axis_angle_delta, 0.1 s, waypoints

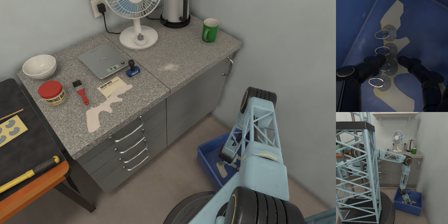R 322 -524 47, 8 -44 -89, -99 -17 -1, 21, tips 0 -23 176, 30 125 157, 0 21 178, -30 125 157. Camera 141 196 1406, 45 -39 -80, -67 -75 0

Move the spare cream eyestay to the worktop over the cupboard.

position: 0.0 0.0 0.9; rotation: 0.03 1.00 0.01 0.5; gripper: 2.1; thumb: 0.0 0.0 0.0; index: 0.0 0.0 0.0; middle: 0.0 0.1 0.0; ring: 0.0 0.0 0.0
